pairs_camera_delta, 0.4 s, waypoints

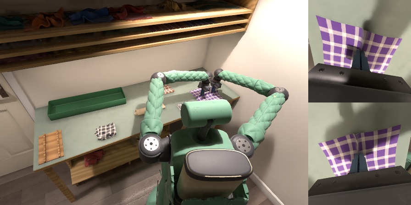R 581 -112 1662, -4 73 68, 43 63 -65, 2. L 461 -79 1618, -5 74 67, -43 -62 65, 2. Base. Camera 1045, 4 -74 -68

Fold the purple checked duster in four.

R: position x=-12 y=-38 z=-27 rotation rx=+4.5 ry=-1.2 rz=+1.6 grip=-2 | L: position x=-11 y=-38 z=-27 rotation rx=+4.7 ry=-1.3 rz=+1.8 grip=-2 | base forward=+0 left=+0 turn_left=+0.0
